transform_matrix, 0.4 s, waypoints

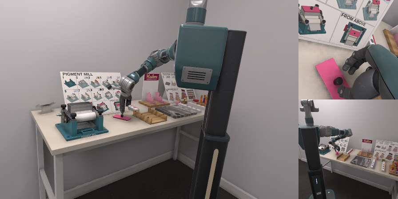R 398 -325 853, -1 -1 -100, 28 -96 1, 30, tips 15 24 125, 24 69 125, 6 69 126, -10 40 66, -22 39 60. Base. Camera 128 768 1213, 9 -97 -24, -99 -12 9
matrix: 0.961 0.277 -0.011 0.398 0.277 -0.961 -0.011 -0.325 -0.013 0.007 -1.000 0.853; gripper: 0.030; thumb: 0.015 0.024 0.125; index: 0.024 0.069 0.125; middle: 0.006 0.069 0.126; ring: -0.010 0.040 0.066; little: -0.022 0.039 0.060
base: 0.000 0.000 0.000

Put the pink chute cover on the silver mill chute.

matrix: 0.967 0.255 -0.011 0.399 0.255 -0.967 -0.004 -0.324 -0.012 0.001 -1.000 0.824; middle: 0.006 0.070 0.126; little: -0.021 0.039 0.060
